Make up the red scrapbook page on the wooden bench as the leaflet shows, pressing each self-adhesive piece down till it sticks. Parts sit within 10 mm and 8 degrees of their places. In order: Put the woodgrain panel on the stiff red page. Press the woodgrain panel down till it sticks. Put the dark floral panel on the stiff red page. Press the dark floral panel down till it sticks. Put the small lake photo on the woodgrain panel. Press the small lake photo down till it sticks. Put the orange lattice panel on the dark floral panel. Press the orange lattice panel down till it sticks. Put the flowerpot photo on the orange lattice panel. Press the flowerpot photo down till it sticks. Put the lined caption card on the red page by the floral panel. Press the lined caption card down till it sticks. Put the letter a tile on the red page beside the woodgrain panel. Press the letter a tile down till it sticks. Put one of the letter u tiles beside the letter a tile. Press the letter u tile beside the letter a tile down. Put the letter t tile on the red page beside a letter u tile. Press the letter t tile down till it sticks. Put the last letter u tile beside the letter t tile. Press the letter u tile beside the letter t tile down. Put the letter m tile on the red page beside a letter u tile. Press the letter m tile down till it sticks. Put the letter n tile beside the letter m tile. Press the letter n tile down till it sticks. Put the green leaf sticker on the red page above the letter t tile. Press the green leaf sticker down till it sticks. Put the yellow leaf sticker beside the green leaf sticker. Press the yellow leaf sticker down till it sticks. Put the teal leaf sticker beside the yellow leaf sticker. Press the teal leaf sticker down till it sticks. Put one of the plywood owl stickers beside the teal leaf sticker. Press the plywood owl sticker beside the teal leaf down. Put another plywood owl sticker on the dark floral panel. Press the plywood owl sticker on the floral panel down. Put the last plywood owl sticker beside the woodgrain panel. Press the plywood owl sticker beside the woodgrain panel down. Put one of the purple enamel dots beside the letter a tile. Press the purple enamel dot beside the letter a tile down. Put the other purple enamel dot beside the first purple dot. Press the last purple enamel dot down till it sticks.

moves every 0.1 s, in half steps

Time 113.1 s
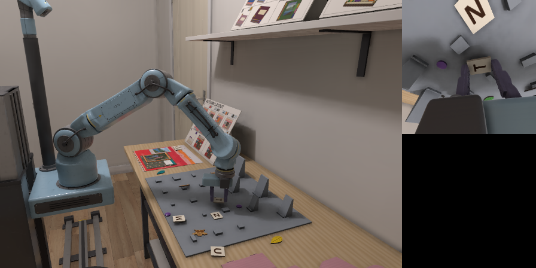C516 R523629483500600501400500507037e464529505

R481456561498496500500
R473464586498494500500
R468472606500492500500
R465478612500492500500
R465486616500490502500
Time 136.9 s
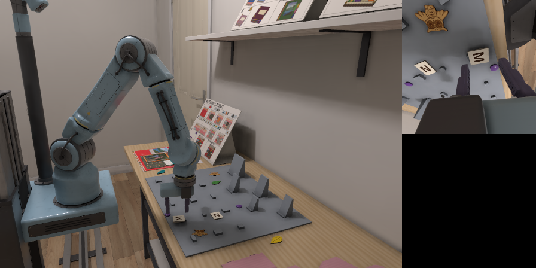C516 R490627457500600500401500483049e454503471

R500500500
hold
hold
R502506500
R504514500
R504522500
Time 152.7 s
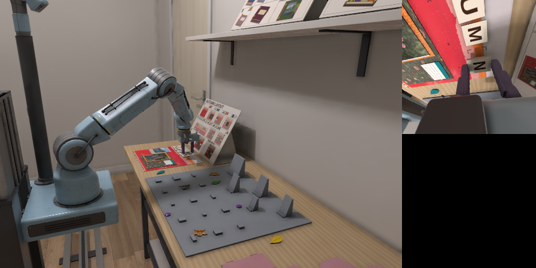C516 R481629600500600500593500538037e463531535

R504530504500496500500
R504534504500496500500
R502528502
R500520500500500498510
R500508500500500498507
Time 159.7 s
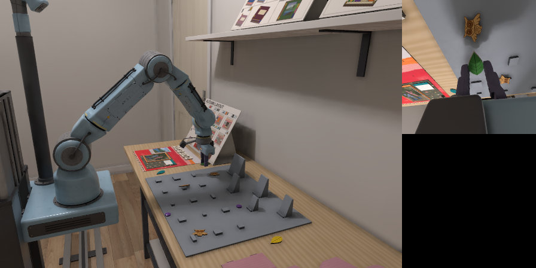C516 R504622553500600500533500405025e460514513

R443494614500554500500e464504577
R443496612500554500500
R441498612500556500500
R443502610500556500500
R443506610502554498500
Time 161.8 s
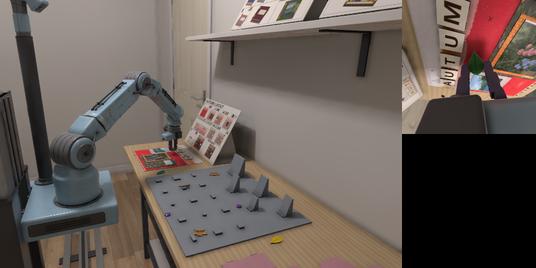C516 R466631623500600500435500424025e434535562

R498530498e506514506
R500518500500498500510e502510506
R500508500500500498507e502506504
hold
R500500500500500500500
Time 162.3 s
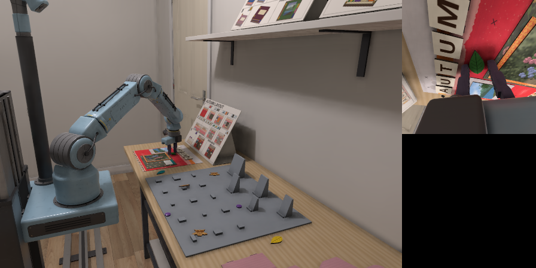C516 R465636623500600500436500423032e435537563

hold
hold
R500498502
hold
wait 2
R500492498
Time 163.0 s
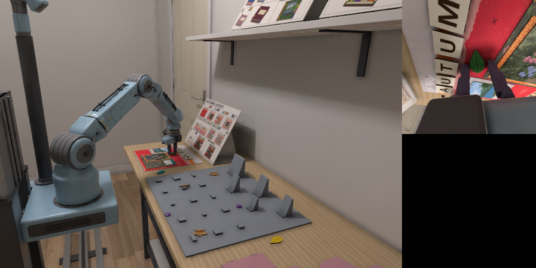C516 R465635623500600500436500423032e435537563

R500486496500500500468
R497488486
R494498477
R493506481
R497510492
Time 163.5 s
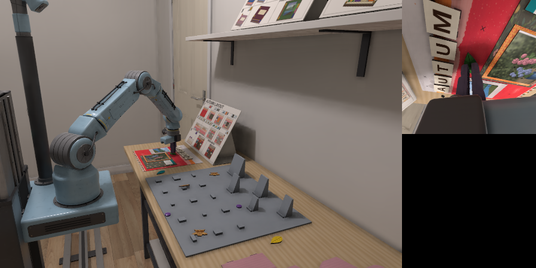C516 R465634619500600501436500423000e434533561

R498514500
R500512500
R500508500
hold
hold
R500498500500500500510
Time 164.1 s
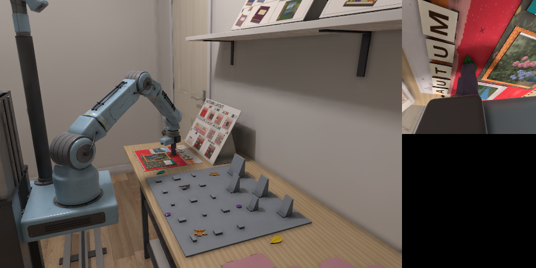C516 R464635619500600501436500423000e434534562

R500486498
R505466488
R512452475
R526452448500494500500
R540460421500486500500
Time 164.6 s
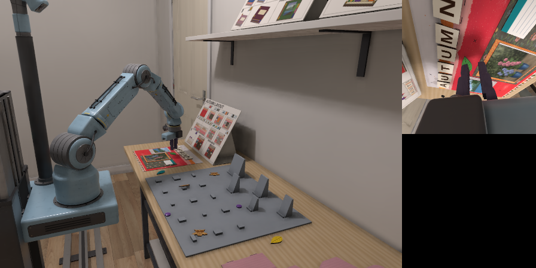C516 R468625611500600501439501421016e435526556

R550468400500478500500
R553476390498472502503
R555484388498470502500
R557488384500468500507
R555490386500466500500
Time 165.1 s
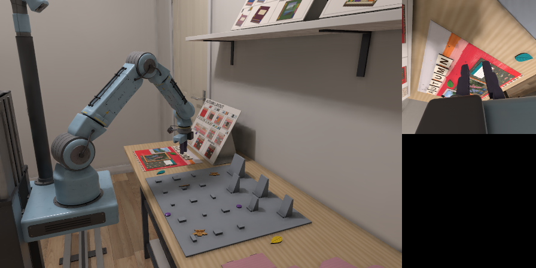C516 R484620581500600501463501407023e444514536

R555492384500464500505e540476419
R555496386498464500500e541482417
R555496384498462500504e538488419
R555498384500462502500e534492420
R557500384500460502504e532494420
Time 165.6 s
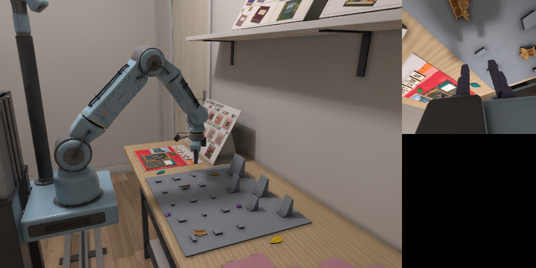C516 R499619549500600500497500400034e455509514

R557500386500458500500
R555500386500458500500
R555502386500460500500
R557504384500460500503
R557506386500460500500
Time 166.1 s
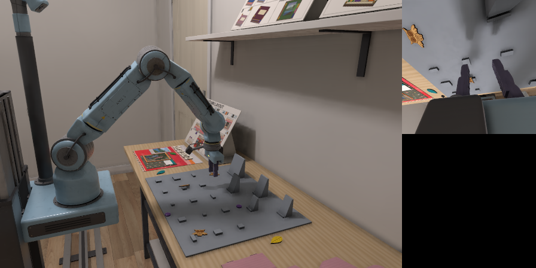C516 R515619518500600500536500407039e463510492

R555506388500458500500
R555504386500458500500
R555506384500460500500
R557508386500462500500e520534417
R555508388500464500500
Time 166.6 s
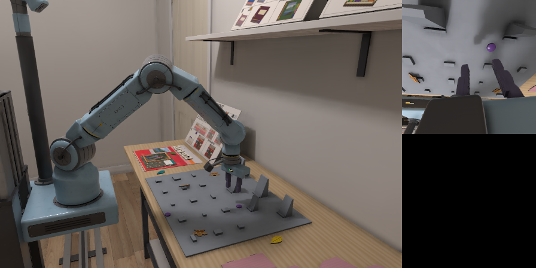C516 R530621487500600500568501427039e469517470

R555508386500464500500
R555510388500464500500
R557512384500466500500
R557512386500470500500
R555514390500472498500
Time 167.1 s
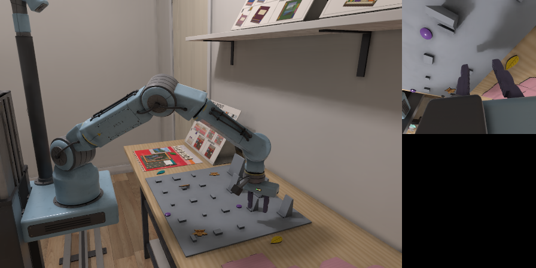C516 R546624456499600500587501451039e474531453

R552516396500474498500
R543516411500482500500
R536514431500490500500
R524512456500494500500
R514512473
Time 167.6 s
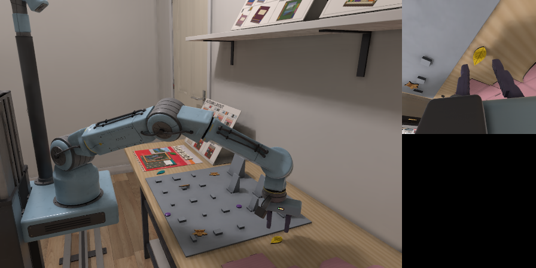C516 R555628436499600501593501463039e479547445

R507508489
hold
hold
hold
R498508502
R496518502
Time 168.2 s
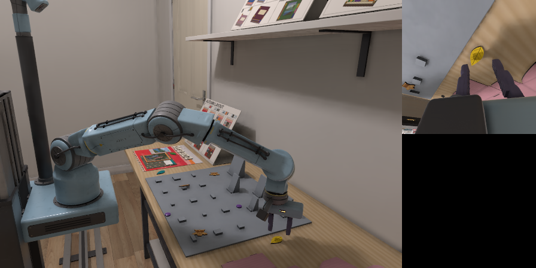C516 R556629436500600500593500463039e480549444

R498530500
R498534500
R500528502
R500516500500500498480
R502508500
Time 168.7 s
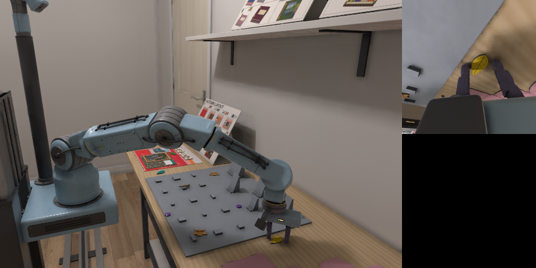C516 R555636436500600500593500462039e481552444

R504502498500500500500
hold
R502500498
hold
R502502500
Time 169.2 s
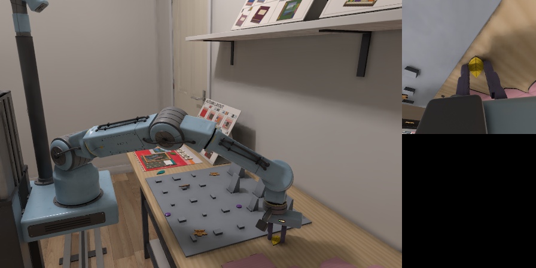C516 R556636435500600500593500462025e481553444

R502502500500500500490
hold
hold
hold
hold
R500490500
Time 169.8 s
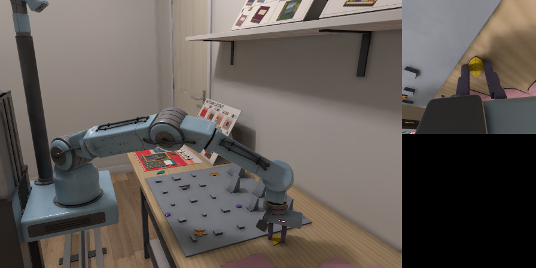C516 R556636435500600500593500462025e481553444

R498478502
R493460515e488468499
R484450531500498500500
R469450558500490500500
R457458583500482500500
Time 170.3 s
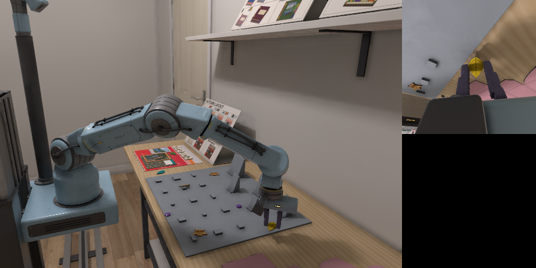C516 R552626442500600500594500466025e477542445

R448468600500476500500
R446476606500472502500
R443482608500468502500
R443486612500466500500
R443488612500466500500
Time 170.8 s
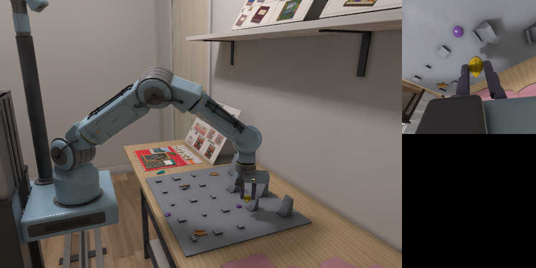C516 R537620471500600500600500492025e470524455

R443492610500464502500e485468537
R441494612502462502500
R443496610502462500500
R443498612500462500500
R443500612500460500500
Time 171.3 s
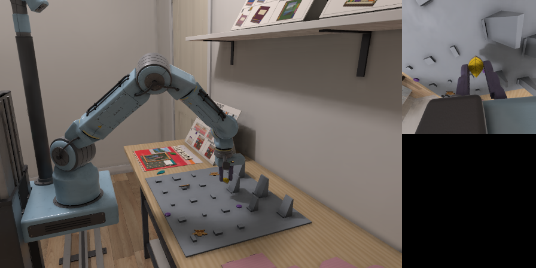C516 R522618502500600500596500527025e467516467

R443502612500460500500
R443502610500460500500
R443502610500460500500
R443502610500460500500e506504555
R443506612500460502500e510508557
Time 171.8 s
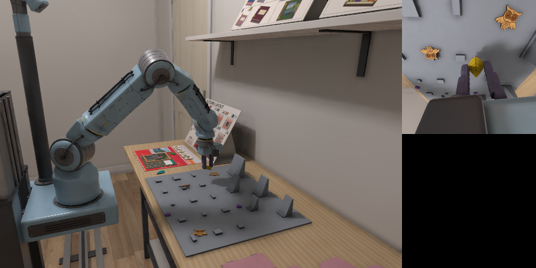C516 R506619532501600500579500562025e467514483

R445508610502462502500
R445508612502462500500
R443508612500462500500
R445508610500464500500
R443508610500466500500
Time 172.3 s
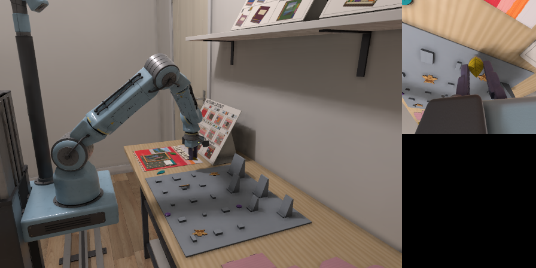C516 R490621562500600500552500585025e468518502

R443510612500466500500
R443512612502468500500e496534580
R446514606502472500500e496538576
R450514598500476500500
R457514585500482500500
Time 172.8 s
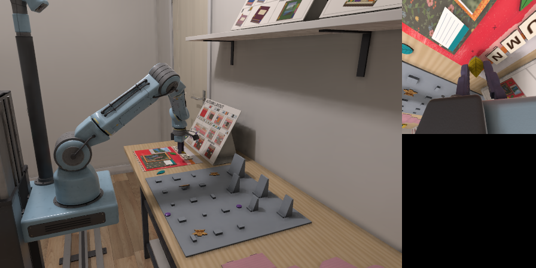C516 R475624592499600500526500597025e467527524

R467516568502490498500
R479514542
R486512525500498500500
hold
hold
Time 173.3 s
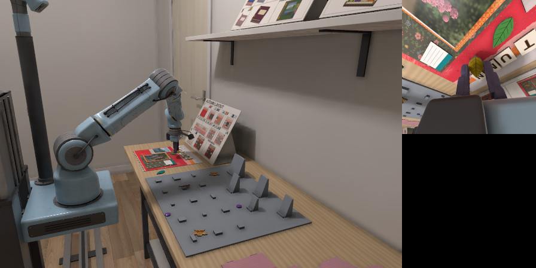C516 R469628602500600500521500598025e464532534

R500498500
hold
R500500502500502500500
R500502500500506500500
R498506502500514500500
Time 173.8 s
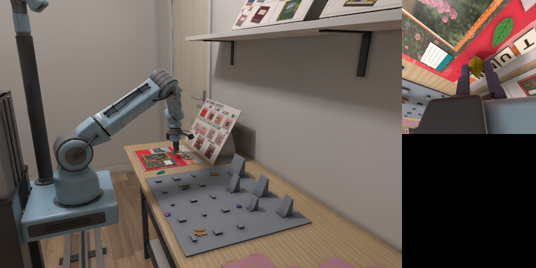C516 R469628603500600500523500597025e464532534

R496510504500526500500
R494514504500536500500
R494518504500542500500
R496518504500540500500
R496520502500526498500
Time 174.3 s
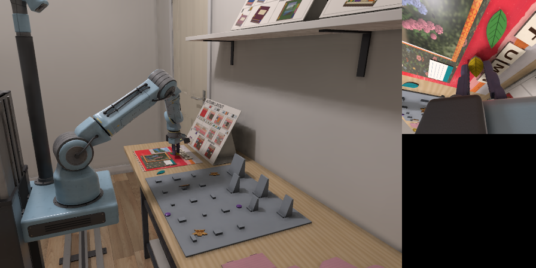C516 R468632604500600500553500585025e463533537

R498522500500510498500
R500520500
R500514500500500500510
R500506500500500500507
hold
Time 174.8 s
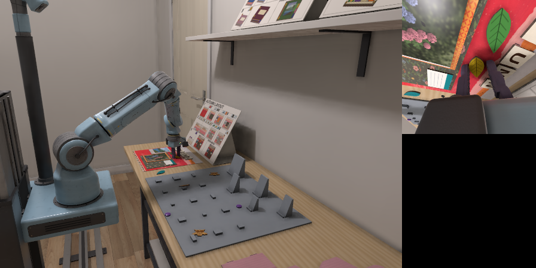C516 R467636604500600500557500582032e463535539

hold
hold
R498498500
hold
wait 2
R500492498
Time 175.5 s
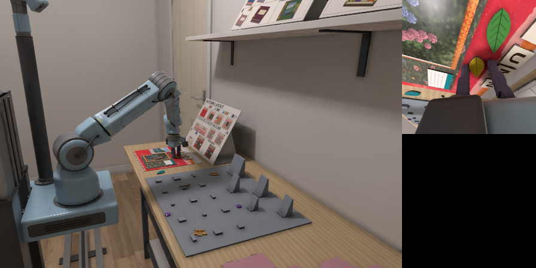C516 R467635603500600500557500582032e462535539

R502484498500500500468
R510486505
R517496511
R515506511
R508512505e510516501
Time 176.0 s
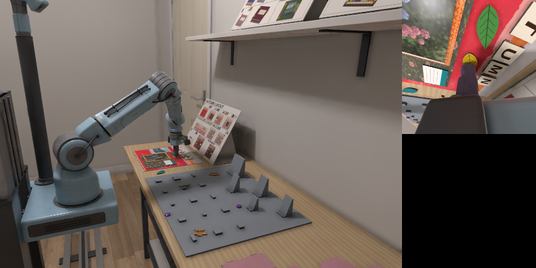C516 R470634605500600500557500582000e463535539

R502514502
R500512500
hold
R500508500
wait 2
R500500500500500500510
R498488500
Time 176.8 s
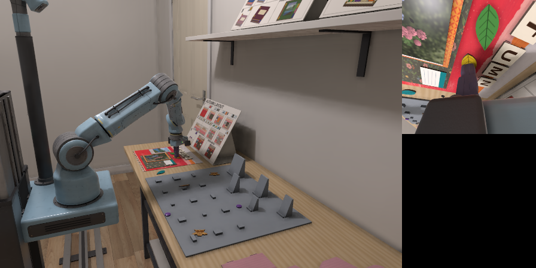C516 R470635605500600500557500582000e464537538

R498472494500504500500
R495460488500510500505
R490462473500526500500
R483472459500542500508
R482482446500556500500
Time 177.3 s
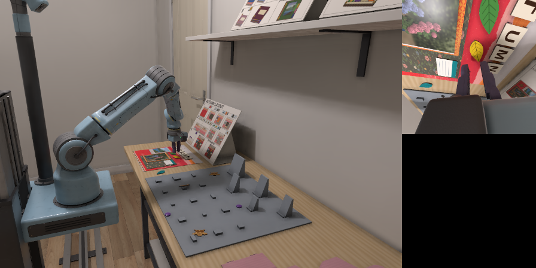C516 R468627600500600500571500570024e461528533

R480488442500564500509
R478492442500566500500
R478496444500568500506
R480498446500568500500
R480500448500568500500
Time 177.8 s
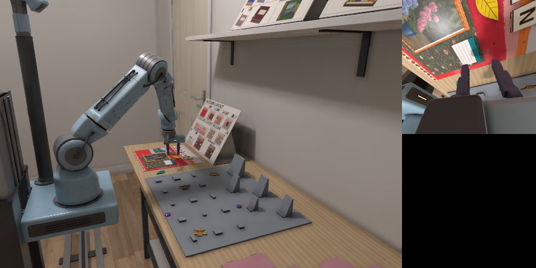C516 R463625584500600500599500515038e454515527

R478500446500568500500
R480502446500568500500
R480504442500566500500
R478506442500564500500
R478508446500554500500e481480490
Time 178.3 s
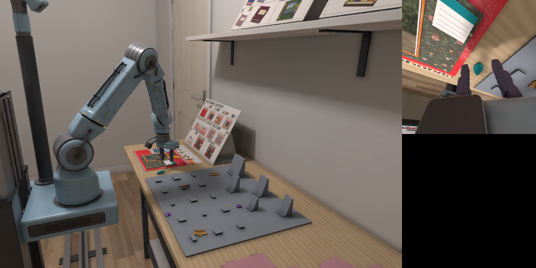C516 R457626569500600501589500454038e446507523

R481510454500542500500e487486491
R489510467500526500500e490492497
R492508479498512502500
R497506490
R500502496500500500500
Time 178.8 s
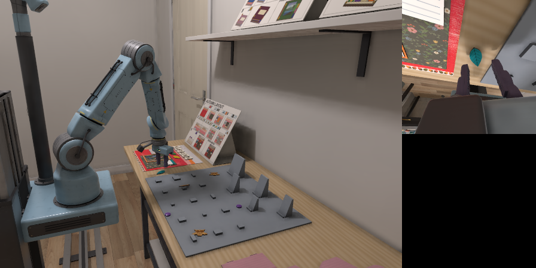C516 R454628561500600500576500435038e444505522

R500500500
hold
R500502500
R498510502
R496520504500498500500
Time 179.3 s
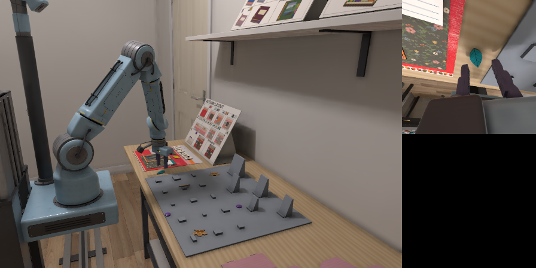C516 R454629561500600500576500435038e444505523

R496530504
R496534502500498500500
R498528502
R500520500500500500478
hold
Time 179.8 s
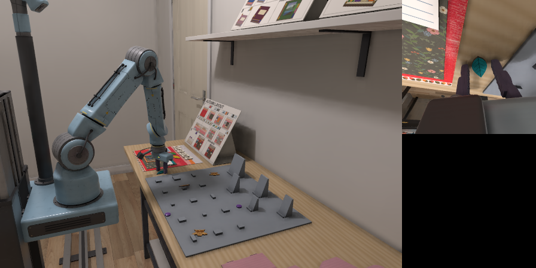C516 R453636561500600500577500436034e446510529

R502502498
R504500498
R504500498
hold
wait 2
R500492498
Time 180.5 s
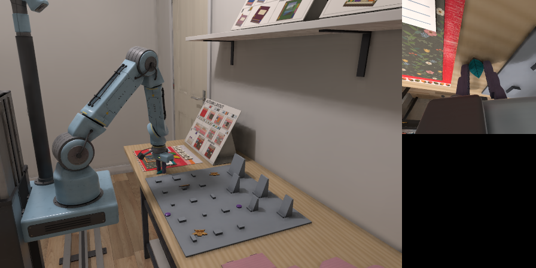C516 R454636561500600500577500436025e446510529

R500480500500498500500
R504470504500490500500
R507464511500480500500
R514466523500462500500
R521474536500448500500
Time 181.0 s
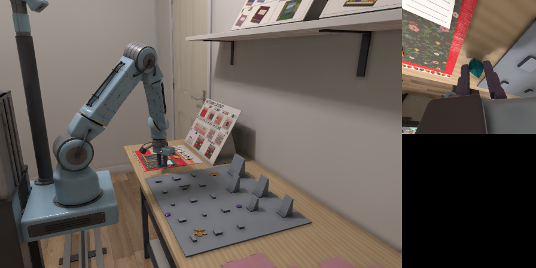C516 R455629564500600500587500450025e446507523

R525482542500438500500
R525488542500434500500
R525492542500434500500
R525496540500434500500
R525498540500434500500
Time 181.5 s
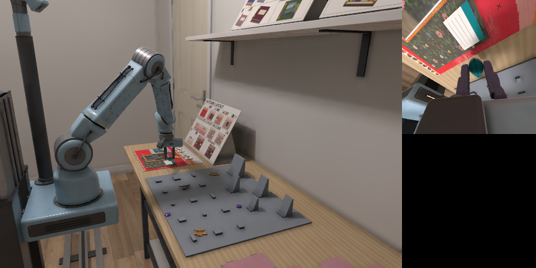C516 R462625575500600500600500509025e454512522

R525502542500434500500
R527504544500434502500
R527504544500436500500
R527506542500444500500
R521508536500456500500e523536512
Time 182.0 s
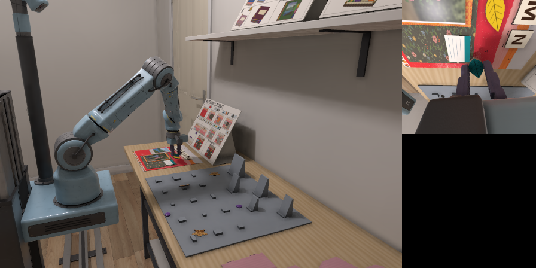C516 R469626587500600500578500563025e462522525

R516510525500474500500
R509508517500488500500
R503504508
R502502502
R500500500502500500500
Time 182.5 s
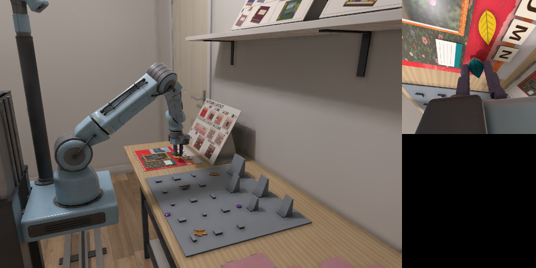C516 R471628591500600500569500572025e464526527

hold
R500500500500500500500
R500502500
R502510498
R506518498500502500500
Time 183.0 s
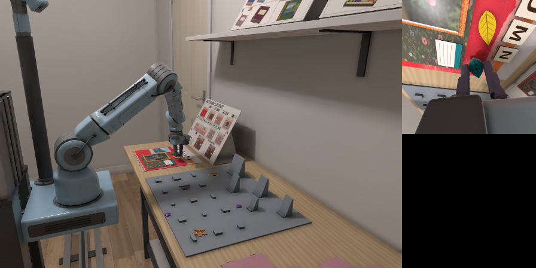C516 R472629591500600500569500573025e464526527

R506528500
R506534500500502500500
R502528500
R502518500500502500510
R500508500500500500507
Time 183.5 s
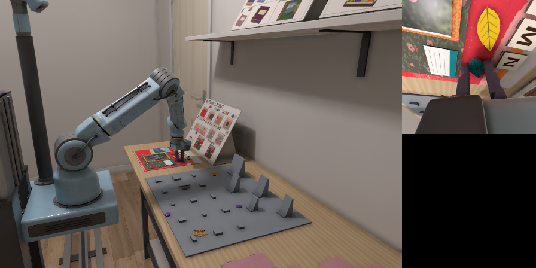C516 R473636591500600500570500571025e466531529

hold
hold
hold
R498498498
R498496498
hold
